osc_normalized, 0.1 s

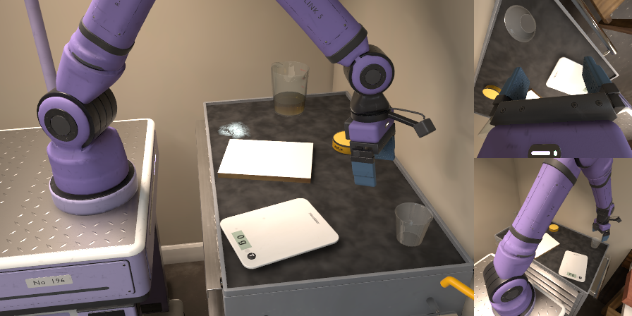R 801 -261 206, 14 -11 -98, -63 -78 0, 94. Camera 479 -1017 714, 7 85 -52, 99 -10 -4

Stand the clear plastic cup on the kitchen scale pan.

[0.129, 0.042, -0.072, -0.016, -0.001, -0.056, -1.00]
